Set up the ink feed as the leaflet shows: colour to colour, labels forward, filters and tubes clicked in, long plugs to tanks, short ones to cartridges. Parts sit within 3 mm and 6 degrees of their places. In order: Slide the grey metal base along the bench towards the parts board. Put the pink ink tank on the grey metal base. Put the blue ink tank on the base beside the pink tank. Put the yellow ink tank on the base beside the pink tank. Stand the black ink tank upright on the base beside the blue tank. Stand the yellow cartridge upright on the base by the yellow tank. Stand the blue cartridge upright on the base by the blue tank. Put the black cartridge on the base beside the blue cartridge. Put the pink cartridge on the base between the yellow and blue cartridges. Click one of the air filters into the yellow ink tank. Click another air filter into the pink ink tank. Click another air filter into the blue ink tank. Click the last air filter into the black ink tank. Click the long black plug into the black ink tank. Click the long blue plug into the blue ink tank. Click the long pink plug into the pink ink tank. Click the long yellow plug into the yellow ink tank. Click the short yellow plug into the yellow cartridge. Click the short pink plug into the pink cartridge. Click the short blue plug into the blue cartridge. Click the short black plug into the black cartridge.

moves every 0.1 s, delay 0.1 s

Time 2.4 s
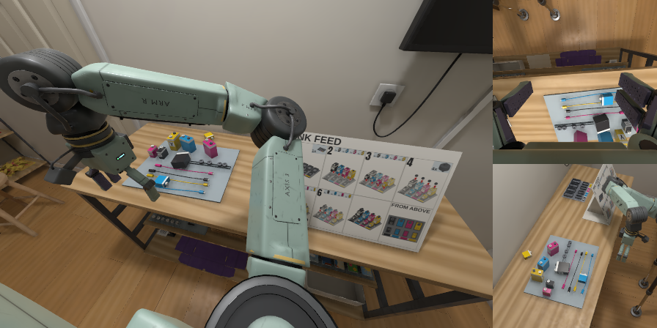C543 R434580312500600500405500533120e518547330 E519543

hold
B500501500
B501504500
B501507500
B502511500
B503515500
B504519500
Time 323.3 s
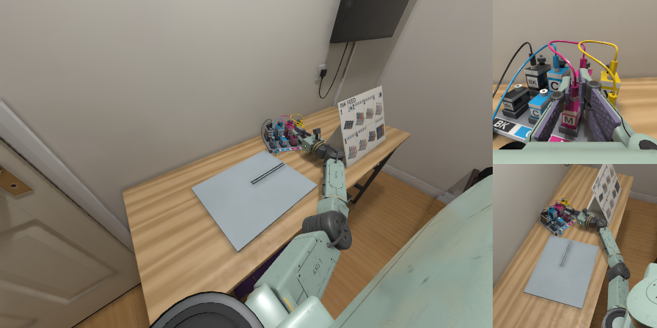C541 R567612441457500590590496543011e555608304 E468541

R500504500500500500511
hold
R500501500
hold
R501500499
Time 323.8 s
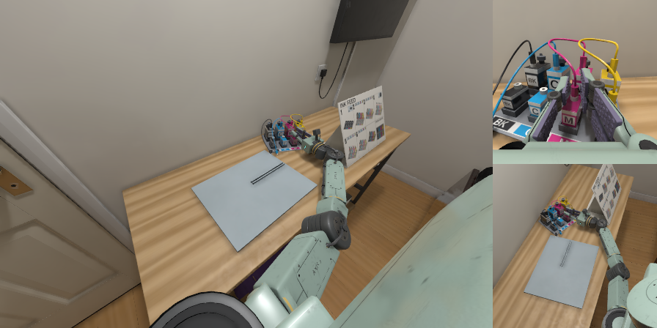C541 R568613441457500590590496543022e555609304 E468541

R503500493
R507500485
R512499477
R514496471
R516492466
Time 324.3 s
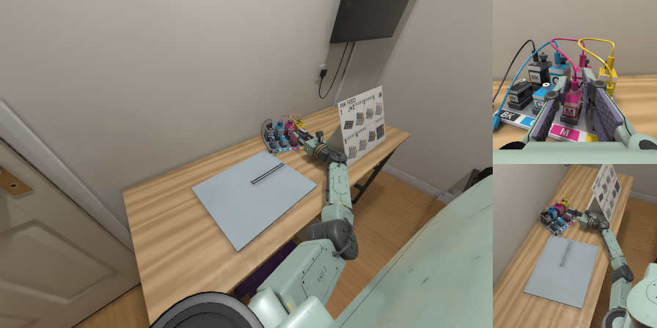C541 R571613434457500590590496543022e561613294 E468541

R517490464e521505464
R516490466e518502468
R513491473e512501475
R507495485e506500487
hold
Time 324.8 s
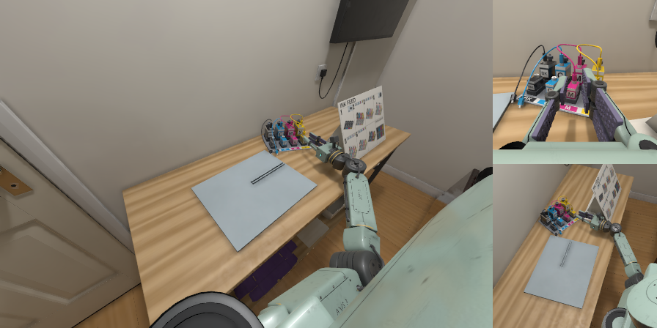C541 R579608418458500591590496542022e569615279 E468541

R499500500
hold
R499500500499500500500
R490501499494501498500
R480502497488502496500
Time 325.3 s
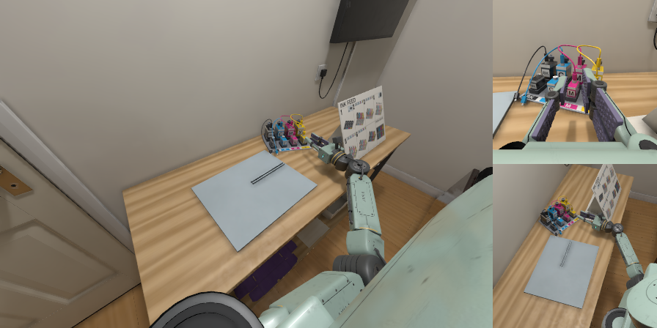C541 R578608417457502590590497543022e570613278 E468541

R474503495484503494500
R473505495483503494500
R474506495483503494500
R474505495483502494503
R473504494483502494503
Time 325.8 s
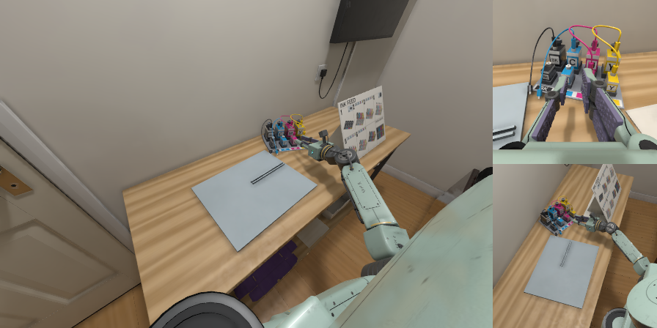C541 R565611415464531588592499538022e578591271 E468541

R473505495483503494500
R472505495482503494500
R473505495482503494500
R473506496483503494500
R476508499485503495500
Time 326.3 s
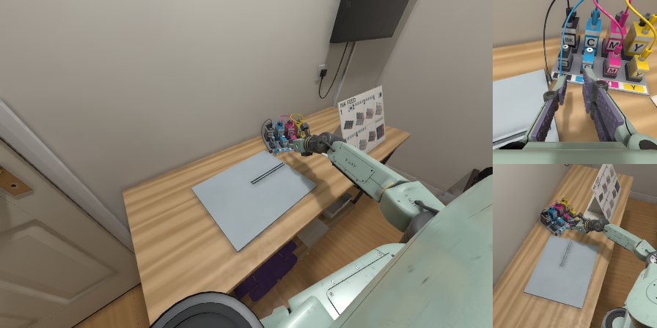C541 R551613412473560575594500534025e574559278 E468541

R481510504489502496500
R488512509493501497500
R494509507497500499500
hold
hold
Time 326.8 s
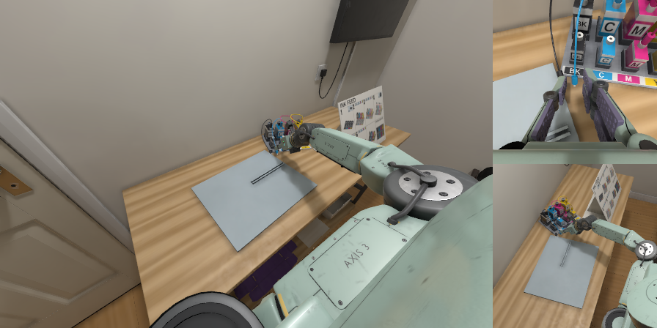C541 R544618415478571567595500531025e568553286 E468541

hold
R498507506502501501494
R496513511504502501500
R495515513504501501500
R496511512
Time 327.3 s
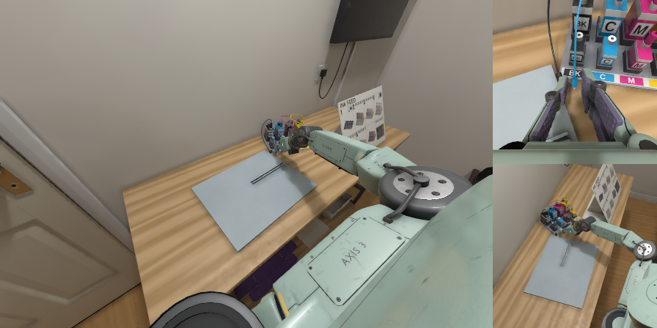C541 R542621418478568570595500530019e567556289 E468541

R498509510
R498507507
R499504504
R500501501
hold
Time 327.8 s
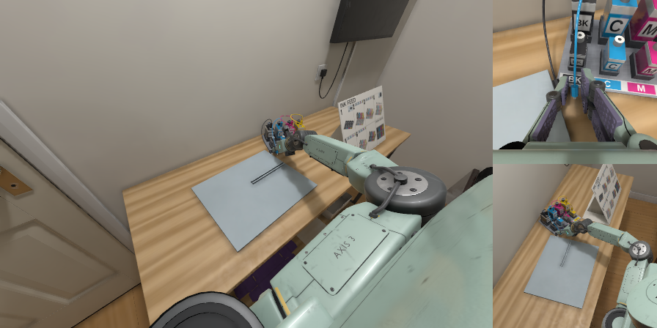C541 R542625422478568570595500530019e566559292 E468541

R499500500500501500488
R500500500
R500500500500500500500
hold
hold
